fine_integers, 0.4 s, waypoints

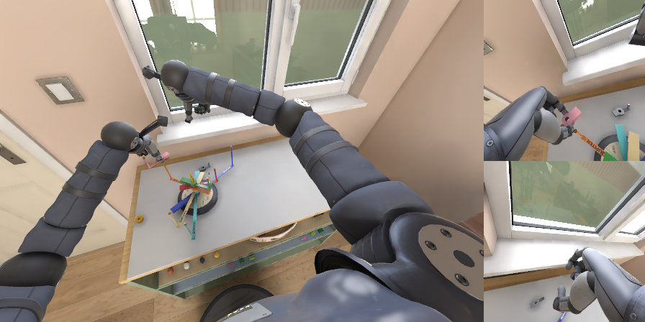R 698 -111 295, 16 14 -98, 72 -70 2, 21, tips 17 22 107, 17 73 107, 7 44 74, -10 41 66, -21 39 60. L 648 56 202, 7 -20 -98, -98 -17 -3, 11, tips 14 -26 125, 16 -61 125, 7 -44 63, -10 -42 56, -22 -42 51. Base. Head -26 46. Camera 123 -35 624, 63 -30 -72, -43 -90 0
69760,-11097,29487,-28175,-11976,-3043,2144,1706,2174,10681,1685,7264,10750,663,4371,7368,-972,4057,6639,-2146,3907,5958,64787,5649,20229,23087,-19407,2750,1130,1426,-2625,12451,1569,-6065,12547,694,-4445,6338,-1032,-4207,5607,-2173,-4159,5109,0,0,0,-4487,8010

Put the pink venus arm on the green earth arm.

69750,-11092,29446,-28225,-11874,-3064,2183,1709,2166,10682,1683,7269,10745,665,4373,7379,-975,4064,6650,-2110,4014,5840,57649,309,19762,22984,-19453,2663,56,1635,-4526,11950,1845,-4373,11921,692,-4446,6327,-1038,-4305,5558,-2123,-4140,5111,1,0,-11,-4516,8010
